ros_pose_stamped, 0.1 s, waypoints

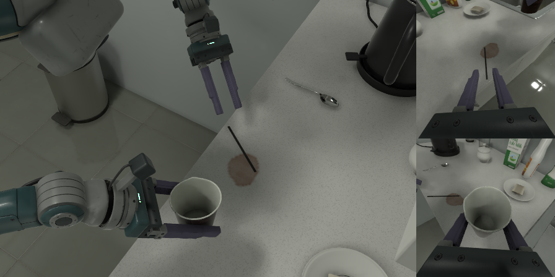R 385 -37 106, 57 61 -55, 73 -68 0, 59. L 283 213 57, 65 -45 -61, -57 -82 0, 30. Camera 553 -313 723, -31 52 -80, 85 52 1
right_pose: {position: {x: 0.3846, y: -0.0370, z: 0.1062}, orientation: {x: -0.807, y: -0.350, z: -0.436, w: 0.188}}
right_gripper: {position: 0.0593}
left_pose: {position: {x: 0.2829, y: 0.2129, z: 0.0571}, orientation: {x: 0.857, y: -0.269, z: 0.420, w: 0.132}}
left_gripper: {position: 0.0300}

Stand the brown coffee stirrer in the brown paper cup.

right_pose: {position: {x: 0.3851, y: -0.0373, z: 0.1058}, orientation: {x: -0.807, y: -0.352, z: -0.435, w: 0.191}}
right_gripper: {position: 0.0595}
left_pose: {position: {x: 0.2985, y: 0.2026, z: 0.0235}, orientation: {x: 0.871, y: -0.274, z: 0.388, w: 0.124}}
